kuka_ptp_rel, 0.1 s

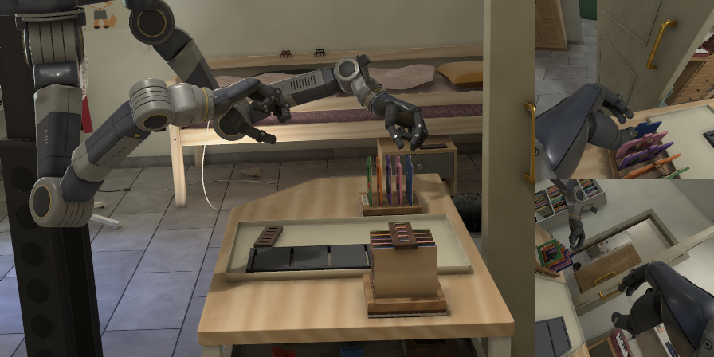R joints 60 27 -38 107 84 -71 -73, 516 -208 1112, 69 33 -64, 23 75 63, 36, tips 15 21 124, 24 72 126, 6 72 126, -10 40 66, -21 39 60. L joints 26 39 -17 67 48 -60 16, 672 217 981, 20 -70 -68, -96 -27 -1, 11, tips 15 -34 124, 24 -60 125, 6 -60 125, -10 -41 64, -22 -39 59. Torso joints 642. Base. Camera 1021 -1679 1446, -32 91 -27, 95 32 -6

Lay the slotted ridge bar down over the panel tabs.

L: PTP_REL {A1 -0.24, A2 -0.02, A3 -0.46, A4 2.77, A5 -1.88, A6 -1.75, A7 2.80}
L: GRIP(47.2)
L: SET_thumb({thumb_x 0.0, thumb_y 9.0, thumb_z 0.0})
L: SET_index({index_x 0.0, index_y -9.0, index_z 0.0})
L: SET_middle({middle_x 0.0, middle_y -8.1, middle_z 0.0})
L: SET_ring({ring_x 0.0, ring_y 1.3, ring_z 0.7})
